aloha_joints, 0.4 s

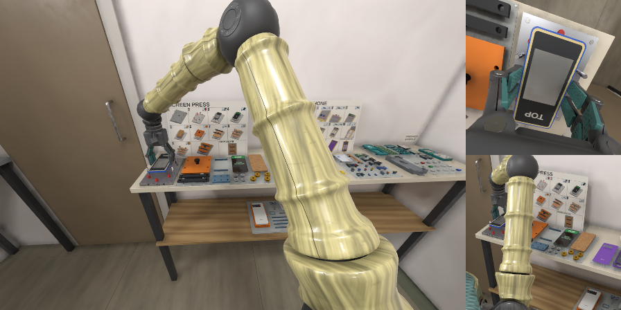R joints 142 9 20 85 -22 -62 53, 829 -136 65, 0 0 -100, 52 85 0, 76. Torso joints 408. Base. Head -35 28. Camera 126 -51 432, 72 -50 -48, -57 -82 0
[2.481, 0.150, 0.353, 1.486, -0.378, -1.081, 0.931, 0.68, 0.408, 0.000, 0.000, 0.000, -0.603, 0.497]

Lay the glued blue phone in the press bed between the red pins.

[2.461, 0.143, 0.352, 1.498, -0.380, -1.045, 0.940, 0.64, 0.408, 0.000, 0.000, 0.000, -0.602, 0.496]
